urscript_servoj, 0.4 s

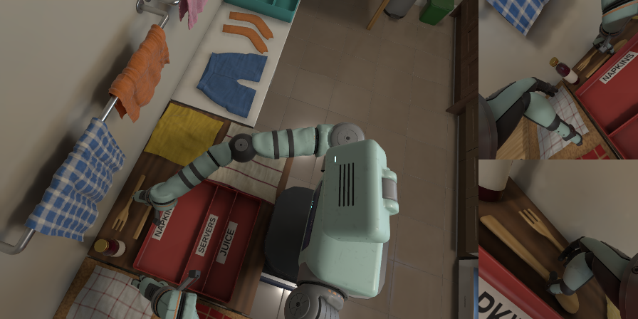R joints 94 4 -88 40 -141 66 -128, 651 84 16, 0 0 -100, 100 0 0, 14, tips 14 21 91, 14 58 91, 5 37 62. L joints 45 88 -21 128 95 -90 81, 470 307 195, 0 0 -100, -100 0 0, 81, tips 13 10 103, 18 -89 104, 3 -89 105. Torso joints 202. Base. Camera 332 213 1024, 4 -38 -92, -95 -31 8
servoj([1.6382, 0.0767, -1.5301, 0.6995, -2.4567, 1.1461, -2.2262]) # right
rq_move(210) # right
set_thumb([0.014, 0.021, 0.091]) # right
set_index([0.014, 0.058, 0.091]) # right
set_middle([0.005, 0.037, 0.062]) # right
servoj([0.7791, 1.5402, -0.3635, 2.2396, 1.6620, -1.5784, 1.4130]) # left
rq_move(0) # left
set_thumb([0.013, 0.010, 0.103]) # left
set_index([0.018, -0.089, 0.104]) # left
set_middle([0.003, -0.089, 0.105]) # left
set_torso([0.202])
set_base([0.000, 0.000, 0.0000])

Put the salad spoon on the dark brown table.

servoj([1.6383, 0.0711, -1.5431, 0.7285, -2.4712, 1.1602, -2.1922]) # right
rq_move(209) # right
set_middle([0.005, 0.036, 0.063]) # right
servoj([0.7799, 1.5394, -0.3642, 2.2393, 1.6618, -1.5790, 1.4132]) # left
